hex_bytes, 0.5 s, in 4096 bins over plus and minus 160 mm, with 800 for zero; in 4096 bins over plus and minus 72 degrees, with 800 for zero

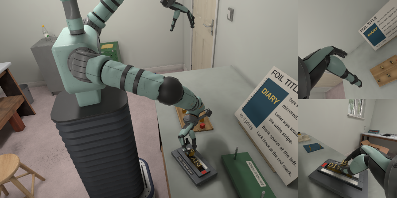R 108 635 544, 20 70 -69, -88 -17 -44, 8, tips 13 25 104, 13 54 105, 5 37 53. L 127 245 921, 0 100 0, -98 0 -22, 81, tips 13 10 103, 18 -89 104, 3 -90 105. Base. Camera 1554, -6 56 83, 100 10 0

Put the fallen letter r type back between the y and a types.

7F780180C7ED7FF7F4FFF8008008008008008008008008008048057FE800800800000800800800800800800800800800800800800
